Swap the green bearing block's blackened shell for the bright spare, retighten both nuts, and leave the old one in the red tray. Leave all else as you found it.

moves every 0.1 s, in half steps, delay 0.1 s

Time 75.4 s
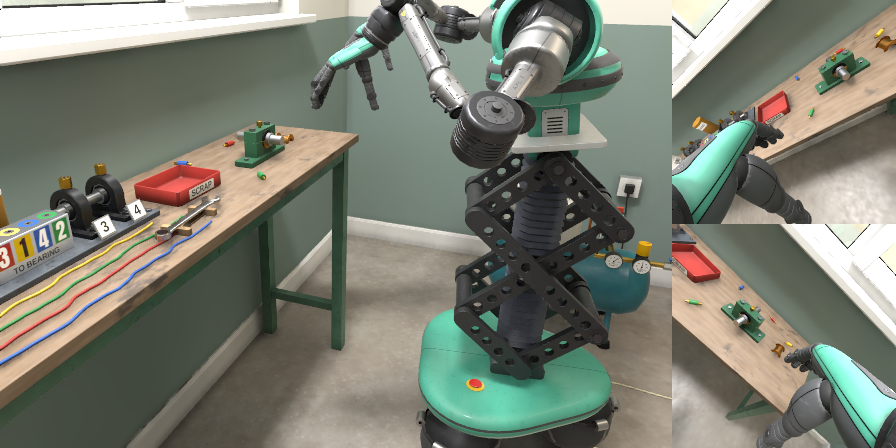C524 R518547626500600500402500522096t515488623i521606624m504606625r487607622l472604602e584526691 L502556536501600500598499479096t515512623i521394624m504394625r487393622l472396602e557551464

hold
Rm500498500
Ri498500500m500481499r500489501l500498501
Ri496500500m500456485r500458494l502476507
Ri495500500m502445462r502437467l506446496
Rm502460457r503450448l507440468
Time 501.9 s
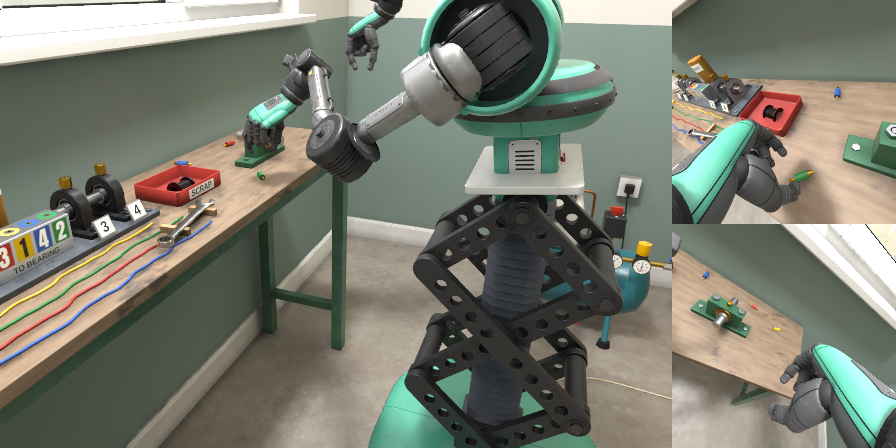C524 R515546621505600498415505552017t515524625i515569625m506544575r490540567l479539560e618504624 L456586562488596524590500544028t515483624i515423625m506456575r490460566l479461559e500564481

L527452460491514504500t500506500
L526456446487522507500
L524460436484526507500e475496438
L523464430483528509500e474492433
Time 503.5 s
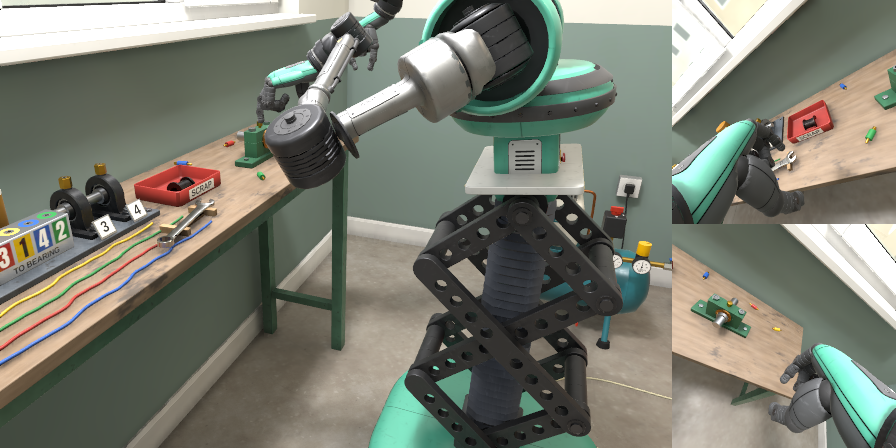C524 R515546621505600498415505552017t515524625i515569625m506544575r490540567l479539560e618504624 L469563524479598502597521490040t515491624i515416625m506456575r490460566l479461559e487552443

L500500500
hold
hold
hold
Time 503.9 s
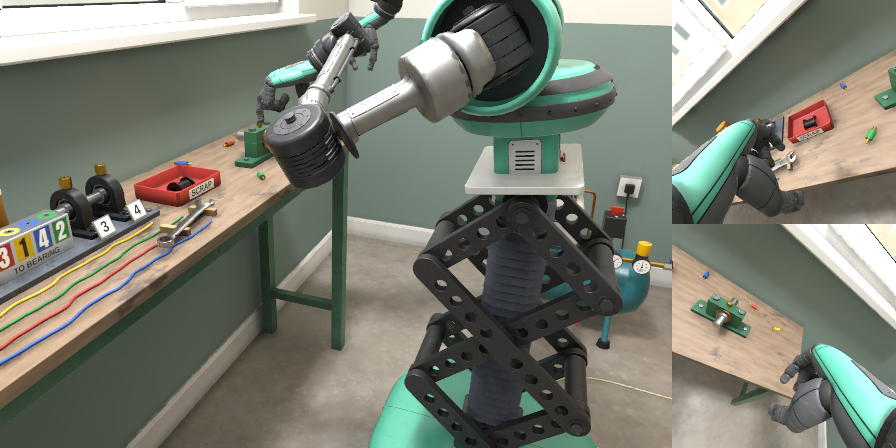C524 R515546621505600498415505552017t515524625i515569625m506544575r490540567l479539560e618504624 L469563524479598502597521490040t515491624i515416625m506456575r490460566l479461559e487552443

hold
hold
hold
hold
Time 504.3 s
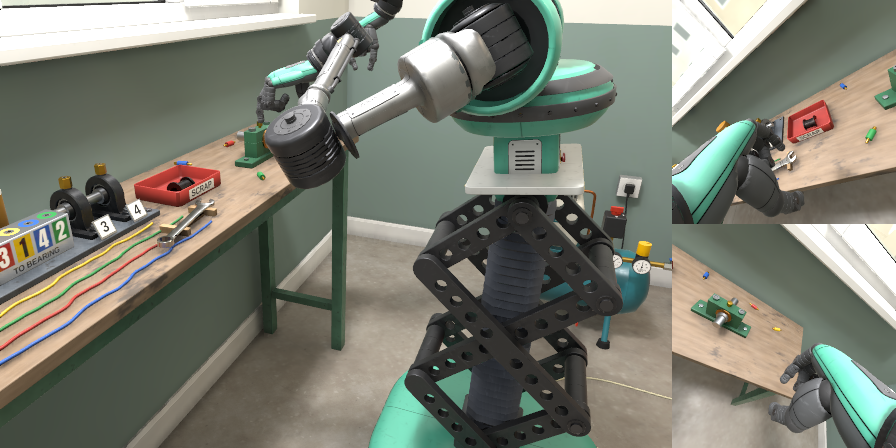C524 R515546621505600498415505552017t515524625i515569625m506544575r490540567l479539560e618504624 L469563524479598502597521490040t515491624i515416625m506456575r490460566l479461559e487552443

done
